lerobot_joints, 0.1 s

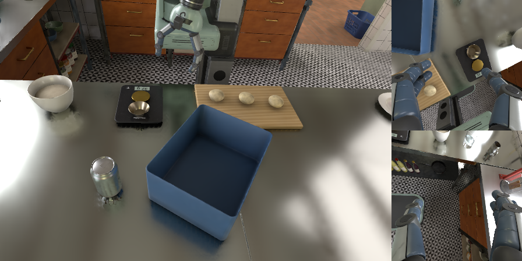R joints -2 114 37 36 -94 5, 528 -8 1221, 24 60 -76, 95 1 31, 126, tips 0 -75 146, 12 74 147, -12 74 147. L joints 94 111 55 14 -106 64, 75 637 1158, 22 10 -97, 88 -45 15, 96, tips 0 57 146, 12 -56 147, -12 -56 147. Torso joints 715. Camera 108 1278 1523, -13 -68 -72, -99 9 9
{"right_j1.pos": -2.1, "right_j2.pos": 113.6, "right_j3.pos": 37.2, "right_j4.pos": 36.1, "right_j5.pos": -93.6, "right_j6.pos": 4.6, "right_grip.pos": 100, "right_thumb_x.pos": 0.0, "right_thumb_y.pos": -74.9, "right_thumb_z.pos": 145.6, "right_index_x.pos": 11.5, "right_index_y.pos": 73.6, "right_index_z.pos": 146.7, "right_middle_x.pos": -11.5, "right_middle_y.pos": 73.6, "right_middle_z.pos": 146.8, "left_j1.pos": 93.7, "left_j2.pos": 111.1, "left_j3.pos": 55.1, "left_j4.pos": 13.5, "left_j5.pos": -105.6, "left_j6.pos": 64.2, "left_grip.pos": 76, "left_thumb_x.pos": 0.0, "left_thumb_y.pos": 57.2, "left_thumb_z.pos": 146.1, "left_index_x.pos": 11.5, "left_index_y.pos": -56.1, "left_index_z.pos": 147.0, "left_middle_x.pos": -11.5, "left_middle_y.pos": -56.1, "left_middle_z.pos": 147.0, "t1.pos": 715.0}

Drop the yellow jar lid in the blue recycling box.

{"right_j1.pos": -2.1, "right_j2.pos": 113.6, "right_j3.pos": 37.2, "right_j4.pos": 36.2, "right_j5.pos": -93.6, "right_j6.pos": 4.6, "right_grip.pos": 100, "right_thumb_x.pos": 0.0, "right_thumb_y.pos": -74.9, "right_thumb_z.pos": 145.6, "right_index_x.pos": 11.5, "right_index_y.pos": 73.6, "right_index_z.pos": 146.8, "right_middle_x.pos": -11.5, "right_middle_y.pos": 73.6, "right_middle_z.pos": 146.8, "left_j1.pos": 85.6, "left_j2.pos": 107.7, "left_j3.pos": 31.6, "left_j4.pos": 7.3, "left_j5.pos": -105.4, "left_j6.pos": 72.2, "left_grip.pos": 68, "left_thumb_x.pos": 0.0, "left_thumb_y.pos": 52.1, "left_thumb_z.pos": 147.1, "left_index_x.pos": 11.5, "left_index_y.pos": -47.1, "left_index_z.pos": 147.0, "left_middle_x.pos": -11.5, "left_middle_y.pos": -47.1, "left_middle_z.pos": 147.0, "t1.pos": 715.0}
